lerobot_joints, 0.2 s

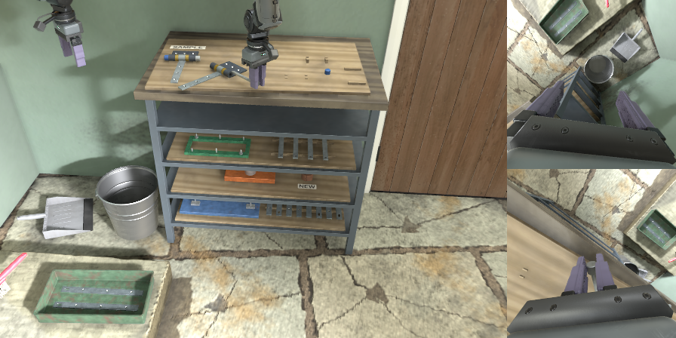R joints -39 23 -8 102 -22 -57 -19, 138 -283 885, 0 0 -100, -85 53 0, 19. L joints -57 3 17 114 -28 -55 -18, 53 328 938, 0 0 -100, 57 82 0, 94. Torso joints 726. Base. Camera -1191 -626 1590, 76 20 -61, 26 -97 0
{"right_j1.pos": -39.4, "right_j2.pos": 22.6, "right_j3.pos": -8.2, "right_j4.pos": 102.1, "right_j5.pos": -21.7, "right_j6.pos": -56.9, "right_j7.pos": -18.6, "right_grip.pos": 20, "left_j1.pos": -56.7, "left_j2.pos": 2.9, "left_j3.pos": 16.9, "left_j4.pos": 113.9, "left_j5.pos": -28.2, "left_j6.pos": -55.3, "left_j7.pos": -17.7, "left_grip.pos": 100, "t1.pos": 726.2, "forward.pos": 0.0, "left.pos": 0.0, "turn_left.pos": 0.0}

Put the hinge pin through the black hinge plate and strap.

{"right_j1.pos": -37.9, "right_j2.pos": 22.7, "right_j3.pos": -9.8, "right_j4.pos": 98.7, "right_j5.pos": -19.8, "right_j6.pos": -55.1, "right_j7.pos": -19.5, "right_grip.pos": 0, "left_j1.pos": -56.7, "left_j2.pos": 2.9, "left_j3.pos": 16.8, "left_j4.pos": 113.9, "left_j5.pos": -28.2, "left_j6.pos": -55.3, "left_j7.pos": -17.8, "left_grip.pos": 100, "t1.pos": 726.4, "forward.pos": 0.0, "left.pos": 0.0, "turn_left.pos": 0.0}
